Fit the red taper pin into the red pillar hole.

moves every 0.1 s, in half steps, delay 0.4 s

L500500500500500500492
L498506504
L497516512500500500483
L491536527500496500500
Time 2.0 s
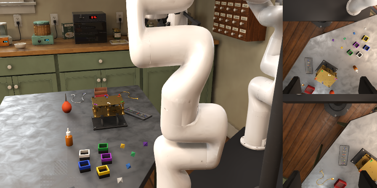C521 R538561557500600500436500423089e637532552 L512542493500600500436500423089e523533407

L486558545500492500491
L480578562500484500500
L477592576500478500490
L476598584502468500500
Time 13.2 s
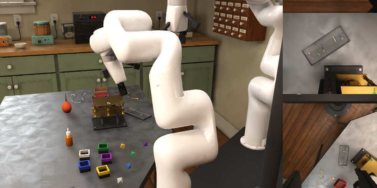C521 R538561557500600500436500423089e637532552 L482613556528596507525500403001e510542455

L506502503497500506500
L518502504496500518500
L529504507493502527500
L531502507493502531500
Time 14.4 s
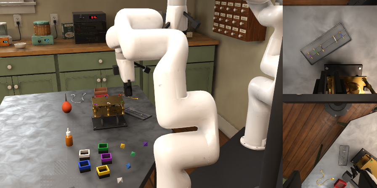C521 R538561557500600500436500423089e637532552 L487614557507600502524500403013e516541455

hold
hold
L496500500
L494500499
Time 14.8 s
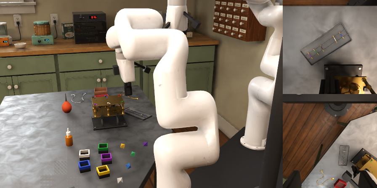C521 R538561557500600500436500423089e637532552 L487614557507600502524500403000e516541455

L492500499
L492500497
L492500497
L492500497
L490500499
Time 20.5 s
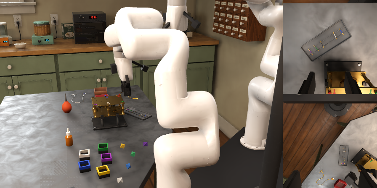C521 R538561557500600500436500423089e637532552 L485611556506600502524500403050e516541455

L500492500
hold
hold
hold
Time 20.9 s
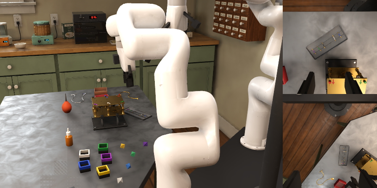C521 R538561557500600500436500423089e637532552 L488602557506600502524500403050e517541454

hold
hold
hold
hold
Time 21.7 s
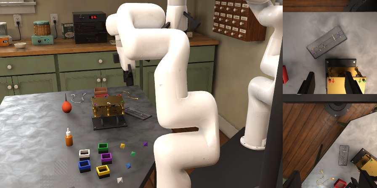C521 R538561557500600500436500423089e637532552 L488601557506600502524500403050e517541454

hold
hold
hold
hold
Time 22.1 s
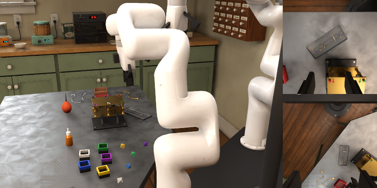C521 R538561557500600500436500423089e637532552 L488601557506600502524500403050e517541454

done
